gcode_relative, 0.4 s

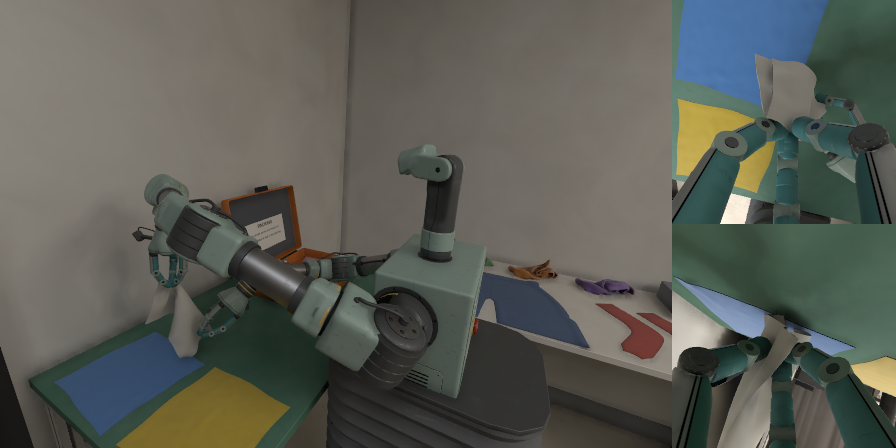R 621 124 53, 33 72 -61, -91 42 0, 6, tips 0 -21 147, 6 1 149, -6 1 149. L 648 187 230, 4 5 -100, 74 -67 0, 2, tips 0 16 144, 5 0 147, -5 1 146. Base. Camera -75 623 622, 46 -84 -28, -87 -49 4

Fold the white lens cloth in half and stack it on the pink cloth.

T1 G91 G1 X2.4 Y-1.1 Z-0.7 A0.0 B0.0 C0.0 S0.5
T1 M100 (thumb) 0.0 6.3 0.0
T2 G91 G1 X0.0 Y0.0 Z0.0 A0.0 B0.0 C0.0 S14.3
